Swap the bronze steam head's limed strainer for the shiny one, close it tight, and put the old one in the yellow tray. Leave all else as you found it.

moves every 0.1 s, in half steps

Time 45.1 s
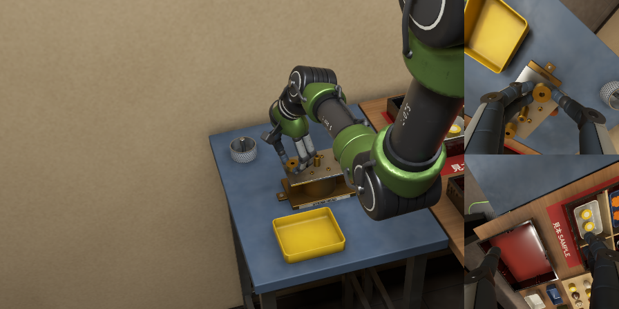C539 R602693502500600500510500600126t500425646i512574647m488574647e634613442 L511717504501600497438503578025t500523646i512481647m488481647e544649410

L503498499502564501500i500505500m500505500
L501498498502510501500i500501500m500505500
L501498498501450498500m500501500
L501498498501406498500t500494498i500505498m500504498
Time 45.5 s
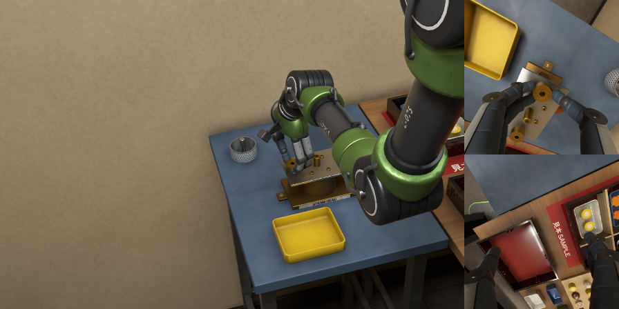C539 R602693502500600500510500600126t500425646i512574647m488574647e634613442 L511717504502600498439503579023t500524645i512482647m488484647e544650408

L499498497500380500500t500489497i500509497m500507497
L499498497499368502500t500488496m500508497
L500498496501362503500
L500496496501360503500t500490497
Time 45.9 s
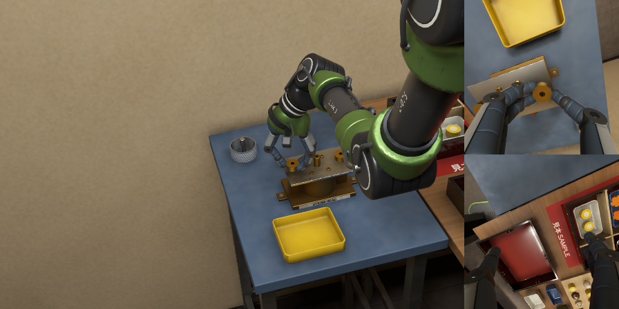C539 R602693502500600500510500600126t500425646i512574647m488574647e634613442 L511717504503600500401503511021t500522645i512484646m488485646e545647417

L501496494499360502500
L501496494499360502500t500489496
L504496493500362500500
L504496493500362500500t500488496i500509497m500509497
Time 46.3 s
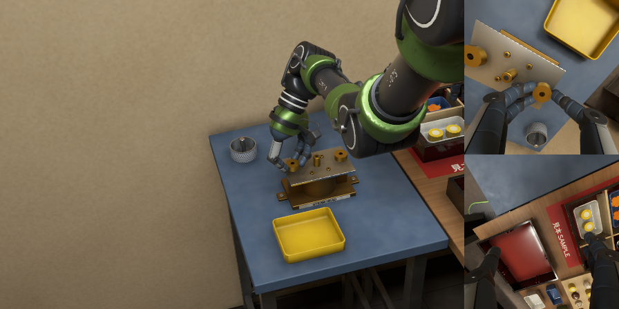C539 R602693502500600500510500600126t500425646i512574647m488574647e634613442 L511717504501600503426503433021t500522645i512484646m488485646e542639431

L504496493498362499500t500486495i500510496m500510496
L506496494498360499500i500511496m500511496
L506496494498360499500
L507496495501360498500
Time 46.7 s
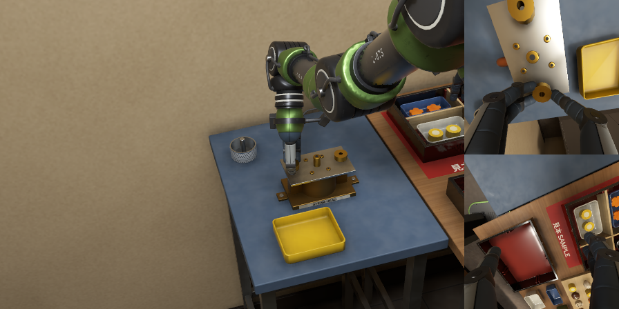C539 R602693502500600500510500600126t500425646i512574647m488574647e634613442 L511717504499600502501502400020t500522645i512484646m488485646e535629442

L507496495501362498500
L507496495501362498500
L508496498502362497500
L508496498504360498500
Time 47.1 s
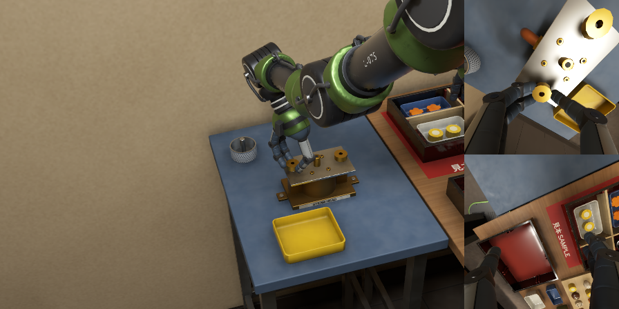C539 R602693502500600500510500600126t500425646i512574647m488574647e634613442 L511717504497600501575503434020t500521644i512483646m488485646e529629440

L507496500504360498500
L507496500503360499500
L506496501504360498500
L506496501503360499500
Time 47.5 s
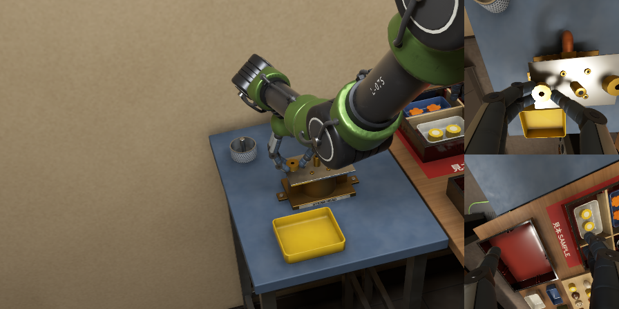C539 R602693502500600500510500600126t500425646i512574647m488574647e634613442 L511717504497600498599504512020t500521644i512483646m488485646e531639428

L505496503504360500500
L503496502504360500500
L503496502506360501500
L502496501506360501500
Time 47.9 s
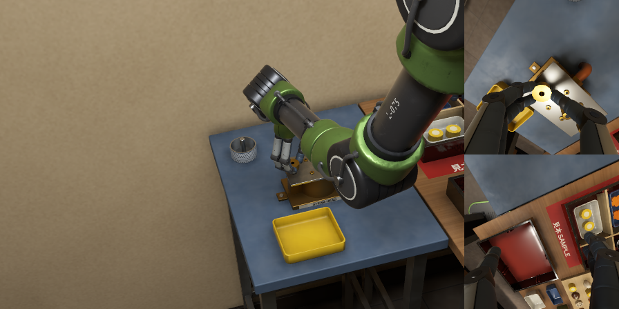C539 R602693502500600500510500600126t500425646i512574647m488574647e634613442 L511717504498600496557505582020t500521644i512483646m488485646e537647414

L502496501506366501500
L502496501506374501500t500489497i500510497m500509497
L499496502505406503500t500495499i500504499m500504499
L499496502503442502500t500500499i500499500m500499500
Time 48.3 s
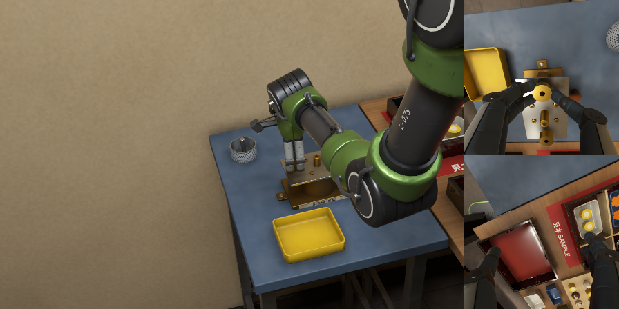C539 R602693502500600500510500600126t500425646i512574647m488574647e634613442 L511717504501600497492503600021t500522645i512483647m488485647e542650407

L500496500503474502500t500501500i500498500m500498500
Lt500502500i500497500m500497500
Lt500503500i500496500m500496500
Lt500504500i500496500
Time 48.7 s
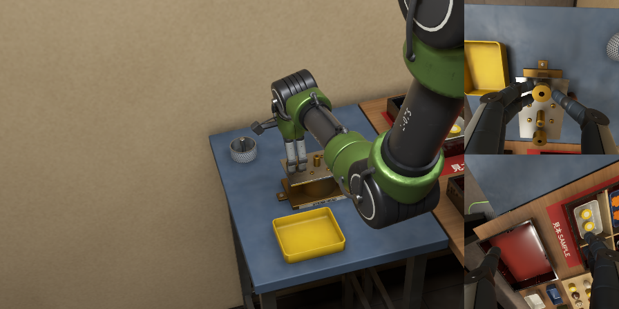C539 R602693502500600500510500600126t500425646i512574647m488574647e634613442 L511717504500600498484503599027t500525645i512479647m488481647e543650407

Lt500502500i500496500m500497500
Li500496500m500494500
hold
L501498498500514500500t500500501
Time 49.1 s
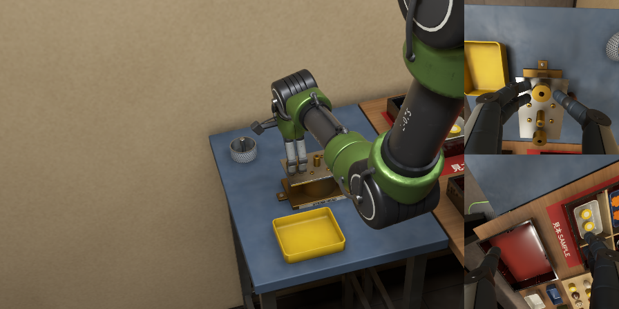C539 R602693502500600500510500600126t500425646i512574647m488574647e634613442 L511717504500600498485502599034t500526645i512475647m488476647e543650407

L501498498500550500500
L501498498500588500500
L503496499500618500500
L503496499500632500500
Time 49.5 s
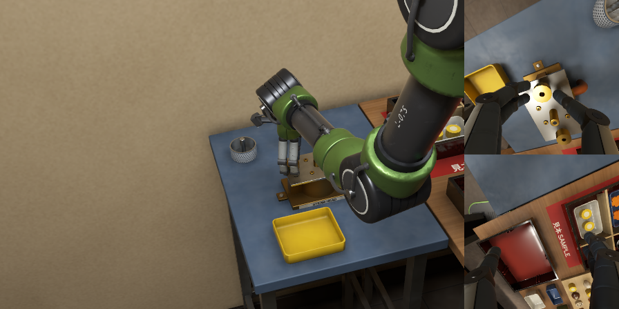C539 R602693502500600500510500600126t500425646i512574647m488574647e634613442 L511717504499600497537504593035t500527646i512475647m488475647e540649409

L503496499501640498500
L503498499501642498500
L503496499501642498500
L501496498501642498500
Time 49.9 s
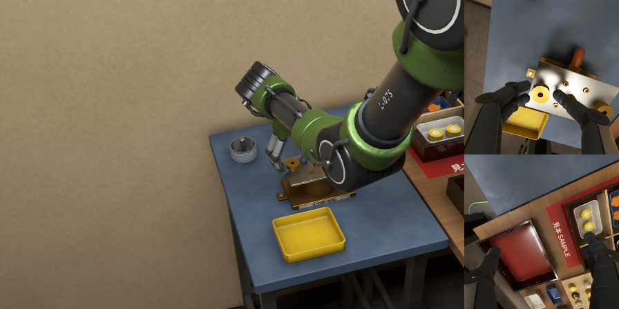C539 R602693502500600500510500600126t500425646i512574647m488574647e634613442 L511717504497600499595503532035t500527646i512475647m488475647e533643420

L502496497498642499500
L502496497498642499500
L503496495498642499500
L503496495498642499500
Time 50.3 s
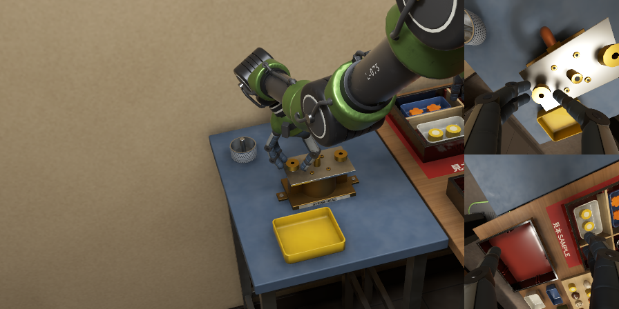C539 R602693502500600500510500600126t500425646i512574647m488574647e634613442 L511717504498600502586503449035t500527646i512475647m488475647e529633435

L503496495500642500500
L503494495500642500500t500496500i500504500m500504500
L503494495499642502500t500495500i500505500m500505500
L504494498499642502500t500495500i500505500m500505500
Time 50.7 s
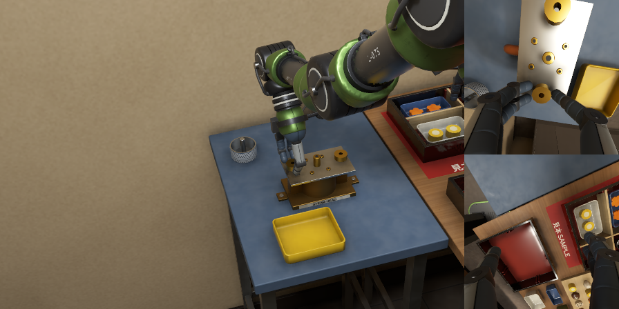C539 R602693502500600500510500600126t500425646i512574647m488574647e634613442 L511717504500600503517503401028t500523646i512478647m488478647e532628443

L502496497499642502500t500495500i500505500m500505500
L500496496499636502500t500499500i500505500m500505500
L500496496497598501500i500505500m500505500
L502496497499546502500i500505500m500501500
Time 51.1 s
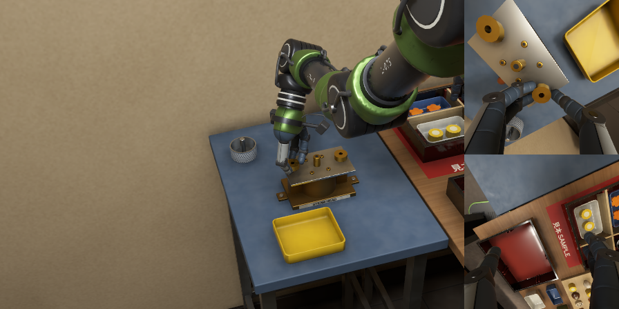C539 R602693502500600500510500600126t500425646i512574647m488574647e634613442 L511717504502600502447502415023t500523646i512483647m488482647e538633438

L502498497499474502500i500505500
L504498498502414501500t500493498i500504498m500505498
L502498497500378500500t500487496i500507497m500509497
L502498497500364500500t500483493i500508496m500513495
